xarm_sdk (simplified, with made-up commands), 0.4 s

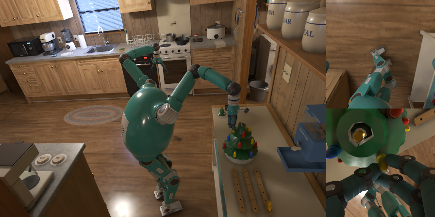R 385 -425 226, -3 -12 -99, -77 -64 10, 0, tips 0 -7 144, 12 13 147, -12 -2 142. L 237 525 270, 0 0 -100, 89 -46 0, 126, tips 0 75 145, 12 -74 147, -12 -74 147. Base. Camera -233 -1244 1000, 22 82 -53, 94 -32 -12
right.set_servo_cartesian([384.7, -425.1, 225.6, 174.4, -4.2, -49.9])
right.set_gripper_position(0)
right.move_thumb(0.0, -6.9, 144.3)
right.move_index(11.5, 12.8, 147.3)
right.move_middle(-11.5, -1.6, 142.3)
left.set_servo_cartesian([237.1, 524.6, 269.8, -179.8, 0.0, 62.9])
left.set_gripper_position(850)
left.move_thumb(0.0, 75.1, 145.4)
left.move_index(11.5, -74.0, 146.6)
left.move_middle(-11.5, -74.0, 146.6)
base.move(0.0, 0.0, 0.0)

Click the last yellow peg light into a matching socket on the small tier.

right.set_servo_cartesian([383.8, -424.6, 207.3, 174.5, -4.1, -49.9])
right.move_thumb(0.0, 12.7, 133.7)
right.move_index(11.5, -16.2, 131.4)
right.move_middle(-11.5, -11.2, 136.6)
left.set_servo_cartesian([237.2, 524.6, 269.7, -179.8, 0.0, 62.9])
